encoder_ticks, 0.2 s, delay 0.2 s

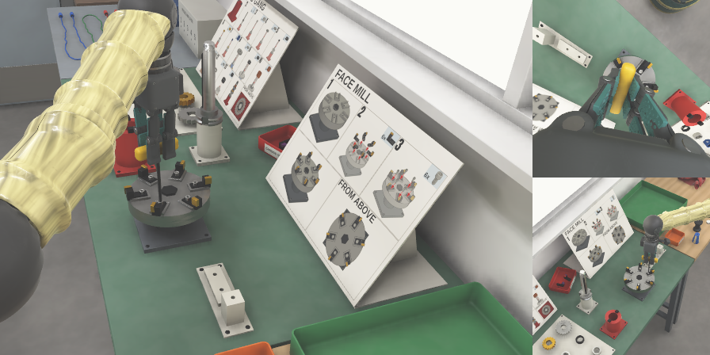R joints 110 33 89 95 107 98 -134, 749 -74 210, 1 0 -100, -28 96 0, 17. Torso joints 476. Camera 570 -915 700, 35 76 -54, 92 -39 5
3304,2428,3055,3125,3269,3163,520,17,476

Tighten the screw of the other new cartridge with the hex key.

3300,2428,3054,3124,3269,3160,520,0,476
